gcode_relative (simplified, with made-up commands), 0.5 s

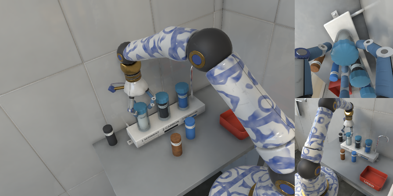R 591 136 163, 1 0 -100, 55 -84 0, 59, tips 0 -38 146, 37 16 146, -29 20 146. Base. Camera -49 367 756, 72 -30 -63, -50 -85 -15

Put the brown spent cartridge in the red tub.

G91 G1 X-6.0 Y-1.8 Z24.8 A0.1 B-0.3 C-1.4 S61.5
M100 (index) -2.9 3.3 0.1
M100 (middle) -3.8 -1.4 0.1
